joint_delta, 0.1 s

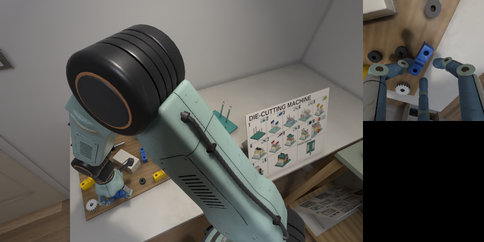R joints -26 29 117 -8 27 -127, 368 191 53, -1 0 -100, -94 34 1, 40, tips 0 -28 146, 24 14 146, -24 14 146. Torso joints 273. Base. Head -39 48. Camera 34 160 721, 52 -42 -74, -63 -78 0

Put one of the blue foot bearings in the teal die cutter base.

R501522500494477506501t500500500i500500500m500500500 B500500500 E501500
